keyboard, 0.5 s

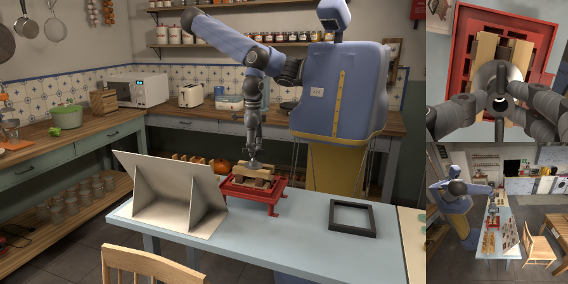R 149 453 1183, 2 100 2, 29 -3 96, 20, tips 0 -21 175, 15 21 178, -15 22 178. Base. Camera 1520, -1 33 94, 100 3 0

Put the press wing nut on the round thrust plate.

> a1 e19 x15
